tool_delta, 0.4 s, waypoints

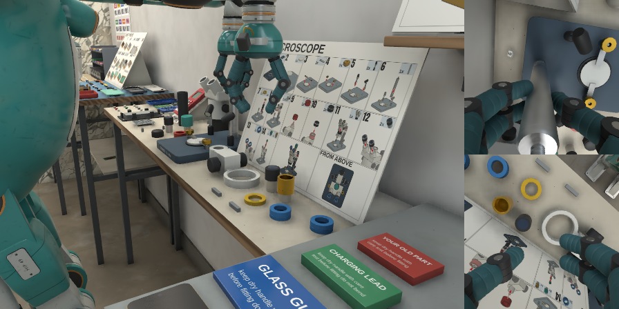R 47 132 705, 0 100 -1, -93 0 35, 34, tips 0 -26 145, 12 25 147, -12 25 147. L 2 143 1019, -1 100 0, -83 -1 -56, 15, tips 0 16 145, 12 -16 146, -12 -16 146. Base. Camera 305, 0 31 95, 100 0 0

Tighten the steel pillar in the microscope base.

R500500500500501500501t500500500i500500500 L498500500501500593486t500481491i500515494m500516494 B500500500
